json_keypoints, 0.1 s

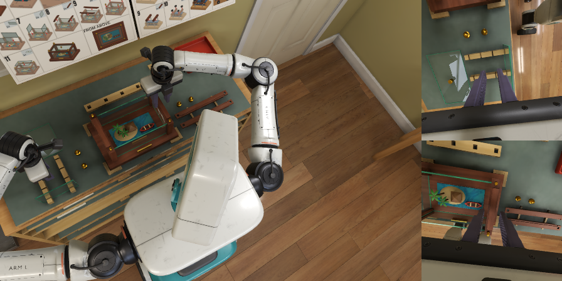R 463 -102 188, 0 0 -100, 8 -100 0, 36. L 385 332 150, 0 0 -100, -100 -7 0, 26. Base. Camera -20 146 1237, 24 -30 -92, -45 -87 17
{"right": {"points": [463.5, -101.5, 308.1, 461.1, -73.9, 188.0, 465.4, -129.9, 188.2]}, "left": {"points": [384.5, 332.0, 270.3, 361.6, 330.5, 150.3, 407.4, 333.7, 150.3]}, "base": [0.0, 0.0, 0.000]}

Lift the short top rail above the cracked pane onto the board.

{"right": {"points": [464.3, -101.8, 287.1, 462.1, -74.2, 167.0, 466.3, -130.2, 167.2]}, "left": {"points": [384.6, 331.9, 270.4, 361.7, 330.4, 150.4, 407.5, 333.5, 150.4]}}
